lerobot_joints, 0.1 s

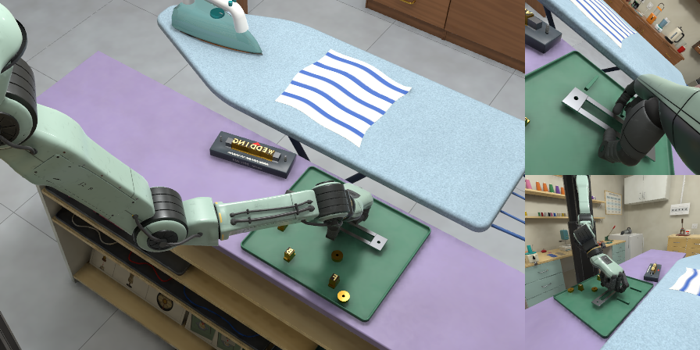R joints 15 24 63 27 -61 -50, 700 -70 17, 0 0 -100, 89 45 0, 18, tips 23 30 129, 24 81 131, 8 53 77, -14 51 68. Torso joints 762. Camera 43 -875 1408, 31 57 -76, 87 -49 -1
{"j1.pos": 15.4, "j2.pos": 24.0, "j3.pos": 63.3, "j4.pos": 27.4, "j5.pos": -61.4, "j6.pos": -50.0, "grip.pos": 16, "thumb_x.pos": 22.5, "thumb_y.pos": 30.1, "thumb_z.pos": 129.2, "index_x.pos": 23.5, "index_y.pos": 81.1, "index_z.pos": 131.0, "middle_x.pos": 8.1, "middle_y.pos": 53.4, "middle_z.pos": 76.7, "ring_x.pos": -14.1, "ring_y.pos": 51.2, "ring_z.pos": 68.3, "t1.pos": 761.9}

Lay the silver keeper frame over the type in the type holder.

{"j1.pos": 15.3, "j2.pos": 23.5, "j3.pos": 67.5, "j4.pos": 26.5, "j5.pos": -64.5, "j6.pos": -48.1, "grip.pos": 2, "thumb_x.pos": 23.2, "thumb_y.pos": 40.0, "thumb_z.pos": 125.2, "index_x.pos": 24.9, "index_y.pos": 71.8, "index_z.pos": 127.2, "middle_x.pos": 8.1, "middle_y.pos": 53.4, "middle_z.pos": 76.4, "ring_x.pos": -13.7, "ring_y.pos": 51.1, "ring_z.pos": 68.8, "t1.pos": 761.9}
